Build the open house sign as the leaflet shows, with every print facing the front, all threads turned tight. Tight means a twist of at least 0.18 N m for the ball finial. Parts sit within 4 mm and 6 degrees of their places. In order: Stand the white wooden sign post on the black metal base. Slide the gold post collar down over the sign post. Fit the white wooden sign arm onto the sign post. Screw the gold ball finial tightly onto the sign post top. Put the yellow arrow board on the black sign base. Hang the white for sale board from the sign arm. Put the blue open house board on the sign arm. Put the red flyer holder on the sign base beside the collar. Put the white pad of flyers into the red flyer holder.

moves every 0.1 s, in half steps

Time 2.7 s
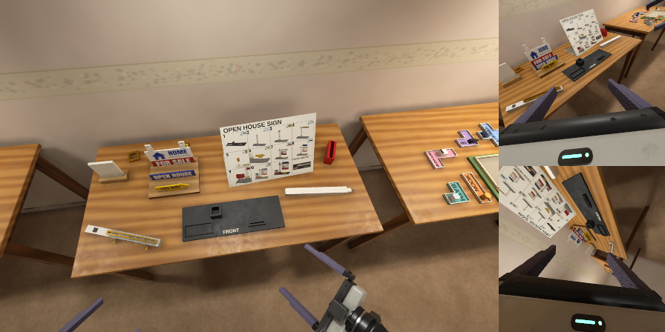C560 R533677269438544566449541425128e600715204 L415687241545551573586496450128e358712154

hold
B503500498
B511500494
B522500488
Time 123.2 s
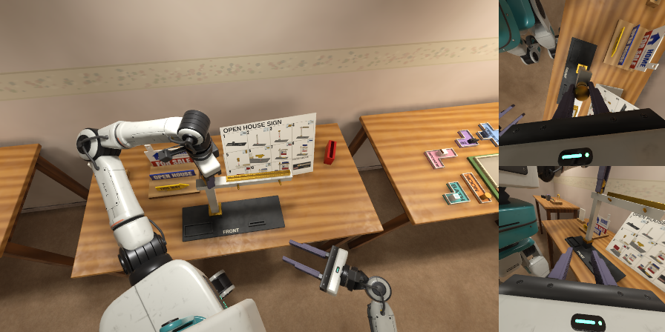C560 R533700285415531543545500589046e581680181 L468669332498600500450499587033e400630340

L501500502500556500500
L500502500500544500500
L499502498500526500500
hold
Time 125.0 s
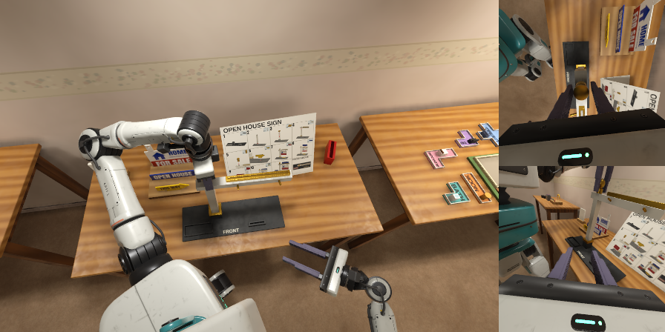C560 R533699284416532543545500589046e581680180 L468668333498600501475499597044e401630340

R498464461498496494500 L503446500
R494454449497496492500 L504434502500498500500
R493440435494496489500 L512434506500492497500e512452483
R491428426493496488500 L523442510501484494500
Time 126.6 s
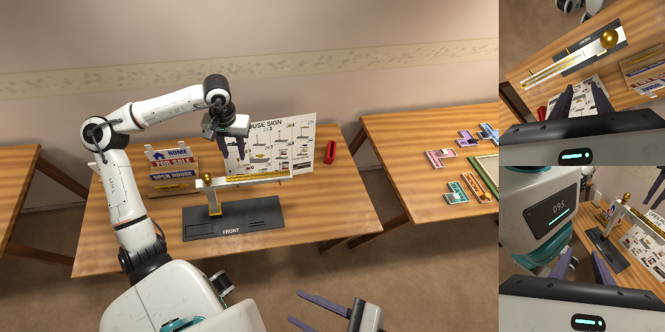C560 R528659246431563536546500589046e581650155 L489666353513599493402514513044e410619339

L496560524475448494500
L502554522476448496500
L507548519478448497500
L512544519478446497500
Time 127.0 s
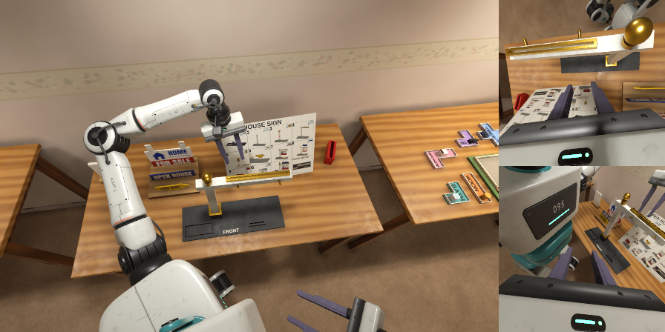C560 R528659246431563536546500589046e581650155 L489678358522596481406516471044e407627342

L515540516479446496500
L517536515479446496500
L520532513479446496500
L523530513479446496500
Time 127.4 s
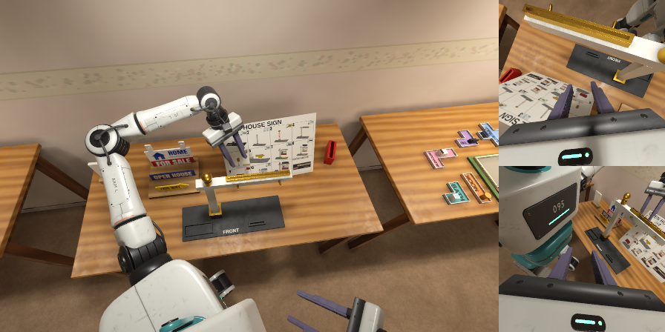C560 R528660246431563536546500589046e581650155 L493686362533591477426510433044e404632342

L521526511479448493500
L521522511484450492500
L519516508487458493500e482530499
L516512505488468494500e487526500
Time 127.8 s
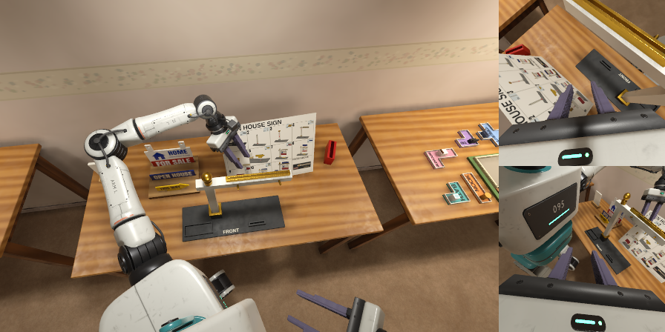C560 R528660246431563536546500589046e582650155 L497691364546587480456503410044e400637342

L512510506492476496500
L508506504495484496500
hold
hold
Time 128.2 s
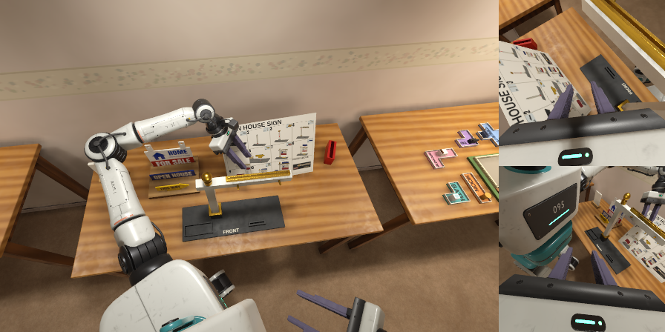C560 R528659246431563536546500589046e582650155 L499692365551584482468499405044e399640342

hold
B500500503
B500500513
B500500528
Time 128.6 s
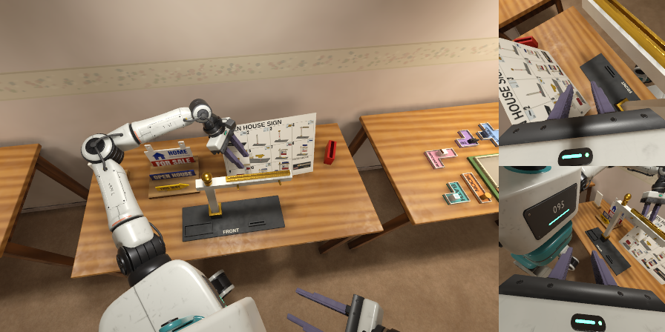C560 R527660248430563534543500590046e582650157 L496692365551584483470499405044e397640341

L498500501 B500500542
R498500501 L497500502 B500500553
B500500563
R500500503 B500500569
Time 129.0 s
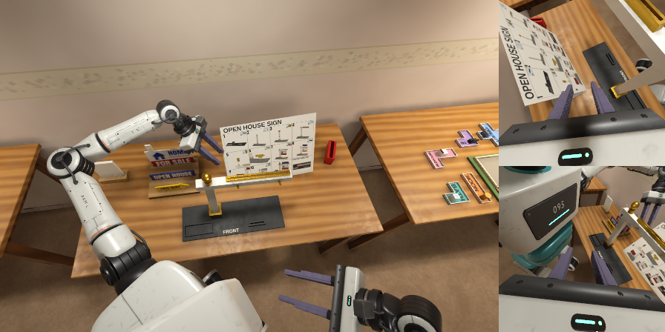C560 R520660261425563519525500597046e593650184 L466692370553584493489499401044e373640325

L499500498 B500500572
L499500498 B500500573
B500500570
B500500564
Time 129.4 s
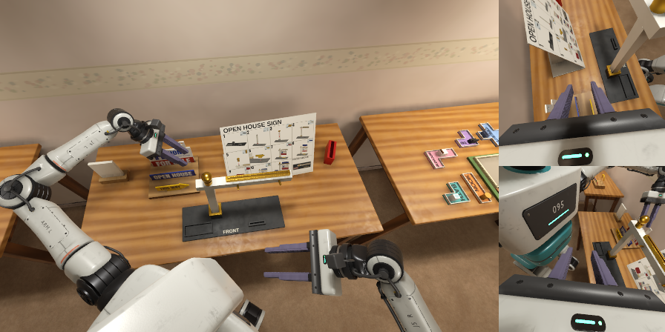C560 R511660271423563505506500600046e597650206 L437692368554584504508499400044e356641309

B500500555
B500500544
R502500499 L503500500 B500500530
B500500516
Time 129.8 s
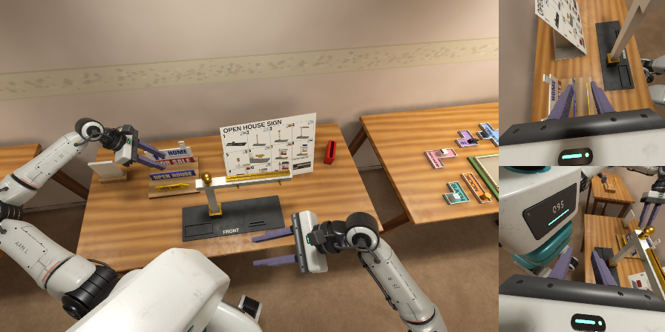C560 R505660277423563495494500600046e597650225 L420692364553584510520499402044e345640294

B502500509
R502500499 L503500500 B508500518
L501502502 B516500535
L497504502 B524501550
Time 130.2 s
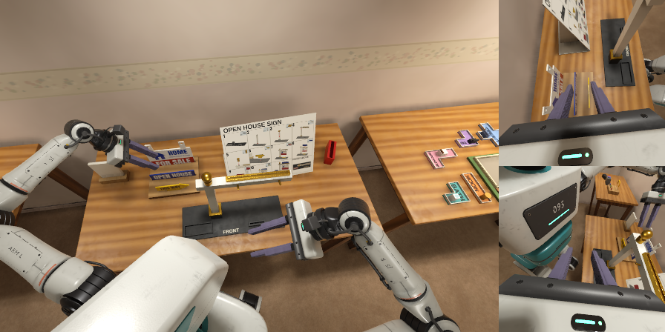C560 R502659284423563490487499599046e598650236 L411692364552584514527499404044e342640290

R498502504 B528502559
B528502560
B524501553
B518501540
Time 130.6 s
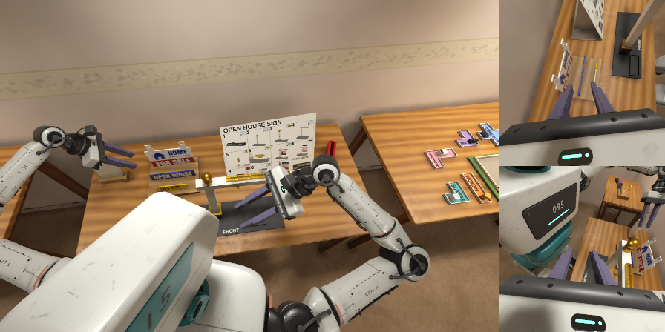C560 R493660302426563476469500595046e595650276 L388692365549584523544499410044e334640277

L502498499 B510500522
R500498497 L502498499
L504498499
hold
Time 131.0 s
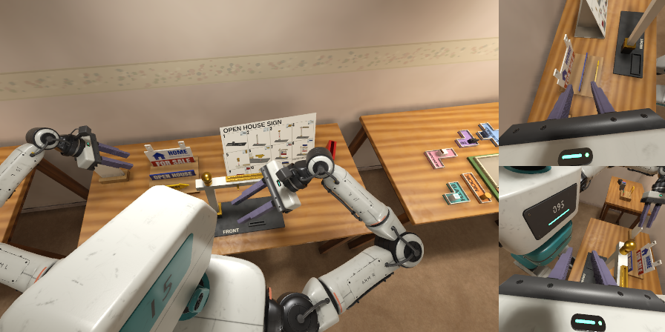C560 R493659303427563475468500595046e595650279 L388692365548584524545499411044e334640277

hold
hold
hold
L506512495500506500477
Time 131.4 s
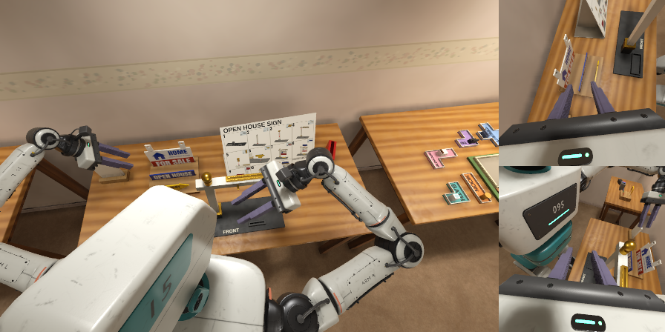C560 R492659303427563475468500595046e595650278 L388692365548584523545499410044e334640277

L511528489498512501500
L515546483500520503500
L518560478501526502500
L519578473501530502500
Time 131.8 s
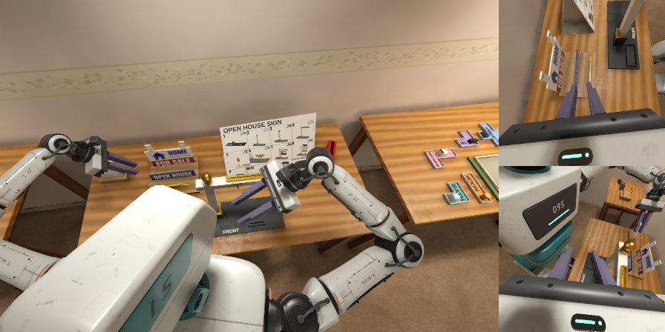C560 R492659303427563475468500595046e595650278 L391704361550585515529500404021e334640279

L519592473502530503500
L524594482501522504500
L528588491498514504500
L529572498
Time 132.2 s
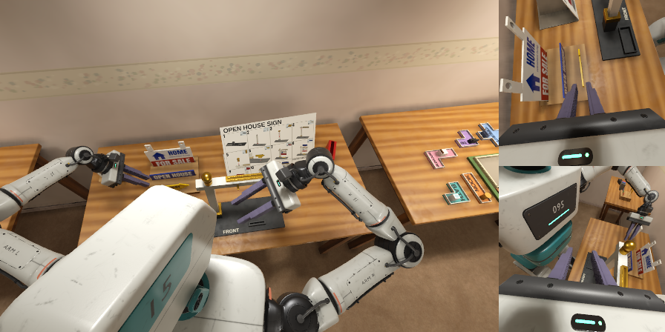C560 R492660303427563475468500595046e595650278 L397724357550587507514500401021e337640285

L527554502498502501500
L521536504500500500500
L514524505
L506512501
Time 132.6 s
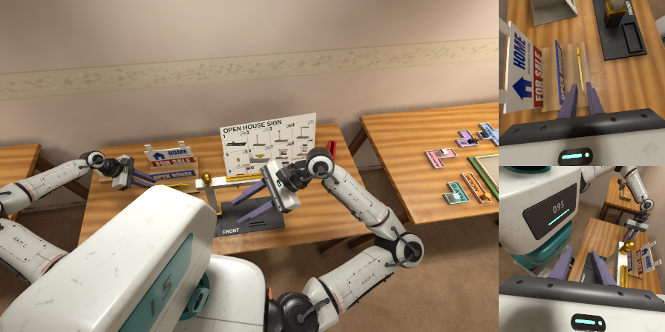C560 R492659303427563475468500595046e595650278 L401731358550587507514499401021e340640291

hold
hold
hold
L506510501
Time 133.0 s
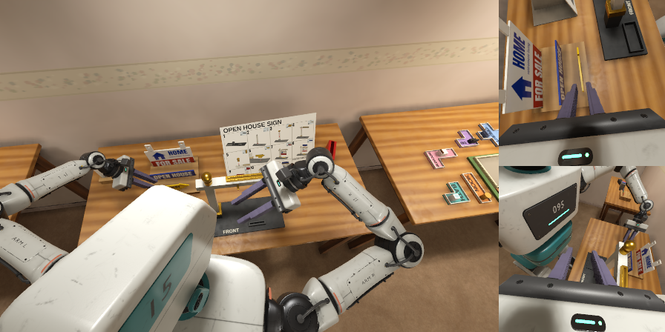C560 R492659303427563475468500595046e595650278 L401732358550587507514500401021e340640292

L512522503e513492520
L520536503e522488531
L525544503e527492538
L525546503e527498538
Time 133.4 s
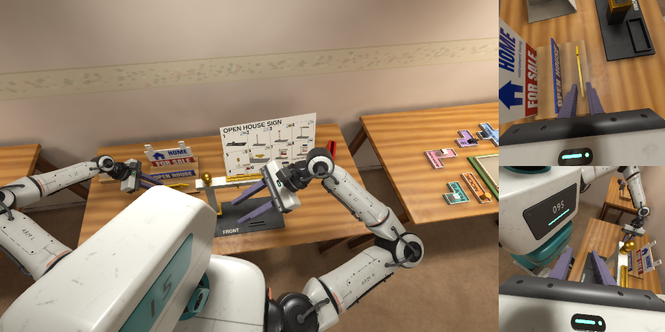C560 R492660303427563475468500595046e595650278 L406740358550587507514499401021e344638298

L522540503e522504531
L517528502e516506523
L511516501e512500516
L506508501
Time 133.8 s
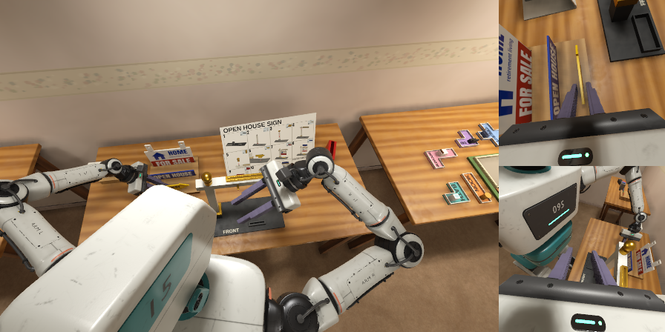C560 R492659303427563475468500595046e595650278 L409745359550587507514499401021e348638303

hold
L500500500
hold
hold
L500500500500500500478
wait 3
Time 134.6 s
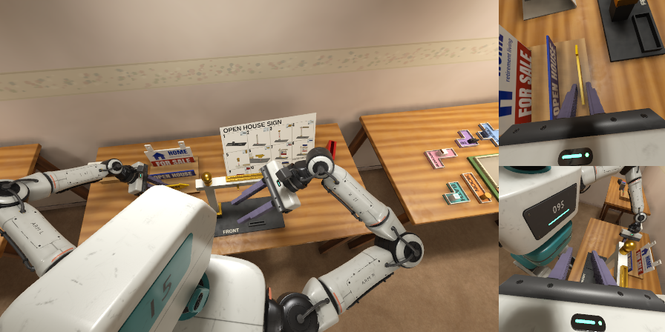C560 R492659303427563475468500595046e595650278 L409745359550587507514500401018e348639303

hold
hold
L500494500
L500486500
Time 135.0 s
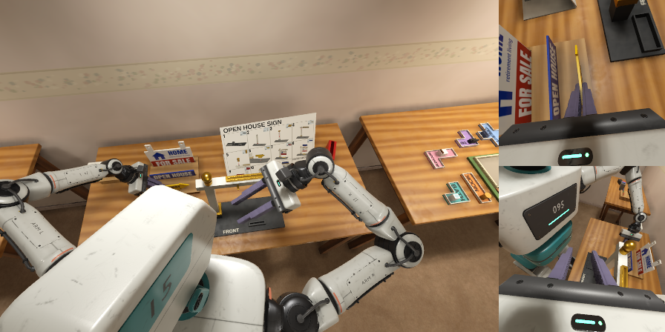C560 R492660303427563475468500595046e595650278 L409745359550587507514500401004e348638303

L500474500
L500460500
L500448497
L501440492499500498500
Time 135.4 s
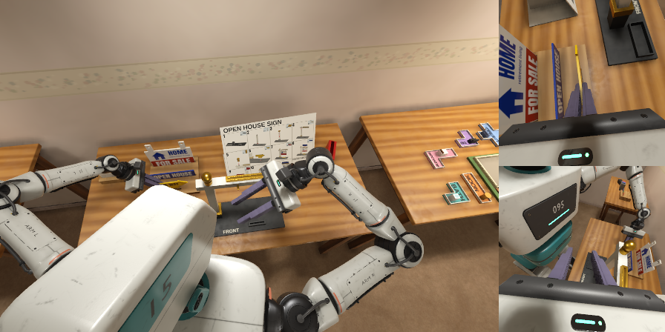C560 R492659303427563475468500595046e595650278 L409737359550587507514500401004e347634300

L503446488499502496500
L503456490499502496500
L501472492
hold
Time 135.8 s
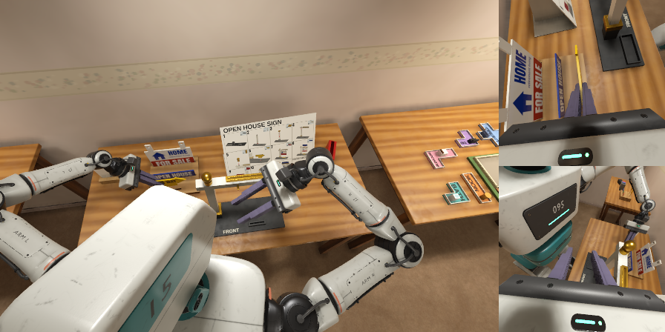C560 R492659303427563475468500595046e595650278 L409727356552585506514499401004e345631295

L502498499
hold
hold
R488496501500492497489 L502486493500504497500
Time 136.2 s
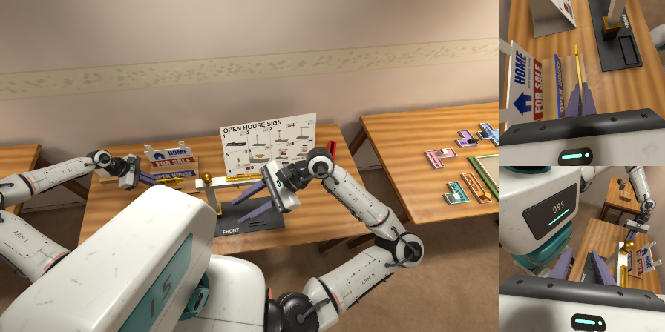C560 R492659303427563475467500594046e595650278 L410726356552585506513499401004e345631295

R477490503504484495500 L502468483501510494500
R462484507505476491500 L502448473502514493500
R451480508507466487500 L505430464502516493500
R439476509512456486500 L506410452501518494500
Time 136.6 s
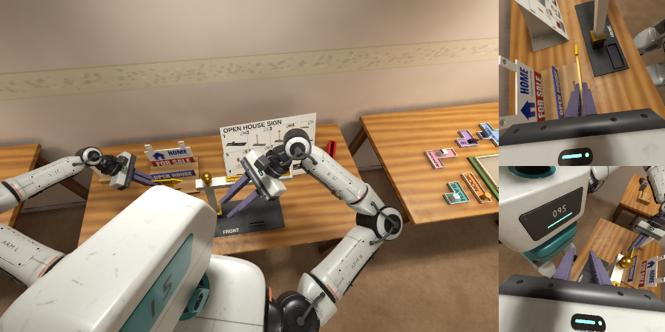C560 R483656304439570463447499585035e584645293 L411713350556583502503501400004e341631288

R433470511515452483500 L503398445498516497500
R434468513519448483500 L499392440497510502500
R436466512522446483500 L497390437496502508500
R440466511525448486500 L493392435495492514500
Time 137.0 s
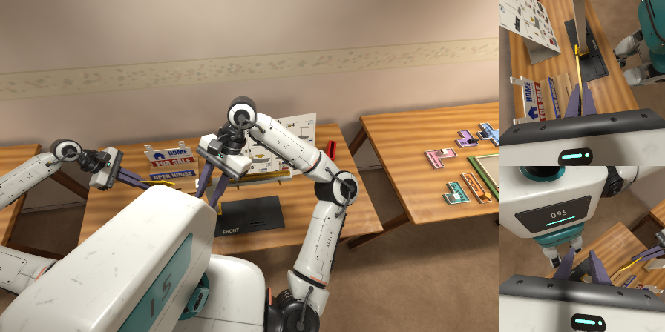C560 R468647308469584455415497553035e548629311 L410687335552586499500499400004e336628271

R446466509527448489500e384420504 L486396433496482518500
R453468508528450491500e400408479 L483408432495474514500e486514443
R459468509531454494500e415410465 L483422432498472507500
R466470508530460497500e435424459 L486444443498474501500
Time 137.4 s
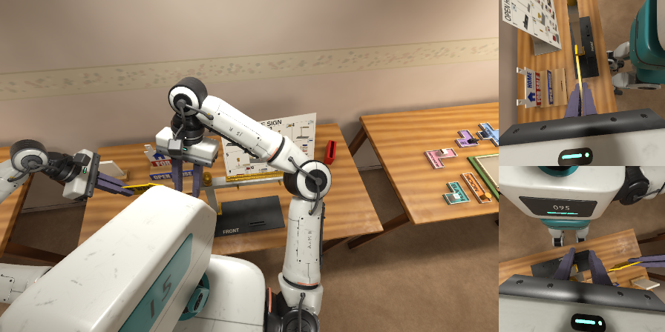C560 R459640309488594467402495519035e529610305 L407670321545589509519500402004e332635260

R475472507529464498500e453438458 L490462455500478497500e489534463
R479474506527466499500e461446457 L493474462499482496500e497508447
R479472506530464502500e472446451 L491480469501484494500e502494440
R478466504535458506500e483452452 L493484475501486494500e502498448
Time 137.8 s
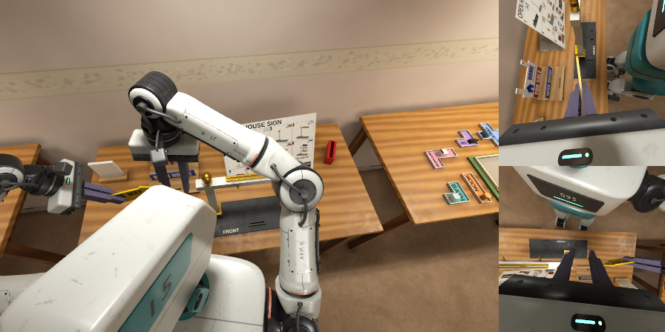C560 R455635310494598483400493494035e523601298 L405666315547587514530499405004e332636251

R478462502539456511500 L497490487
R480464500540456512500 L498498497502498499500
R481466502537456515500 L500500500
R476470501532456516500
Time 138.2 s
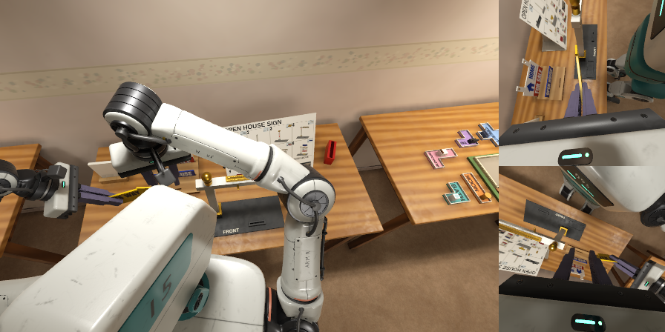C560 R450627310486599508410491458035e524595291 L405665314548586516532500405004e332636247

R470476503530454520500
R464482503529452521500
R461486502524452522500
R457490503522450521500
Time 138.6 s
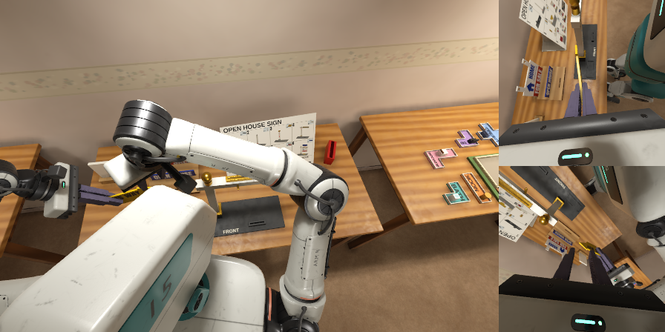C560 R442623311466592519432490427035e531596292 L405665314548586516532500405004e332636247

R452500507519448521500
R448508508516448521500
R443514508513446520500
R439522509512444519500
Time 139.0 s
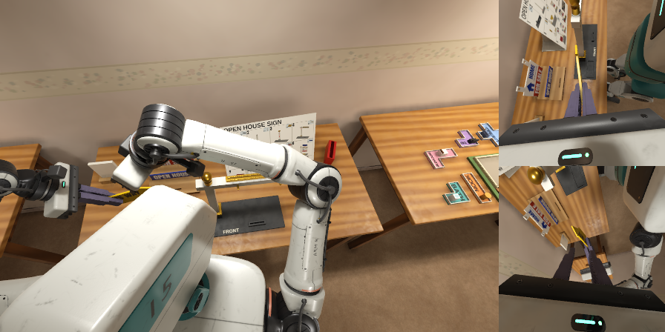C560 R428626313444583509474493404035e531607303 L405665314548586516532500405004e332636247

R436530509512444519500
R435534510509444518500
R439538509506444518500
R443540508505448516500
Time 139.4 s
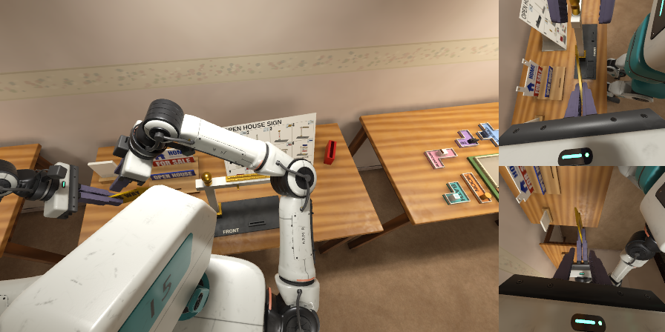C560 R416633314435575490511497401035e526619310 L405665314548586516532500405004e332636247

R452544507504456515500
R464548505503466513500
R480552503502480509500
R493552501
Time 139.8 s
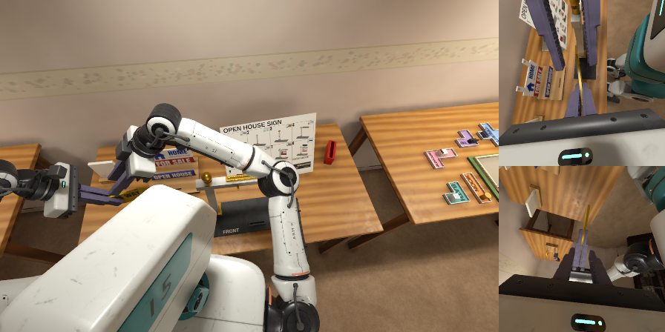C560 R410644315433571477532500405035e519631315 L405665314548586516532500405004e332636247

R499544498
R500532500500500500500
R501518502
hold
